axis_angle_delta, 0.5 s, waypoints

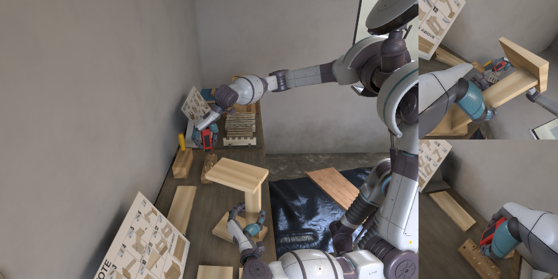R 736 -131 1043, 1 0 -100, 96 29 1, 35, tips 23 28 153, 29 84 154, 5 85 155. L 526 253 985, -46 -89 -1, -89 46 0, 48, tips 22 -24 153, 30 -93 154, 6 -93 154. Base. Camera 531 980 1704, 15 -86 -49, -99 -12 -9

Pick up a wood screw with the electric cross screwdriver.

right position: -0.1 0.1 -0.5; rotation: 0.22 0.97 0.13 0.4; gripper: 2.1; thumb: 0.2 4.1 -1.4; index: 0.0 -2.7 -0.9; middle: 0.1 -1.4 -0.5
left position: 0.0 0.0 0.0; rotation: 0.76 -0.11 -0.65 0.1; gripper: 3.4; thumb: 0.4 -4.1 -1.2; index: -0.1 2.7 -0.7; middle: 0.0 1.6 -0.4
base: -0.1 0.0 0.0
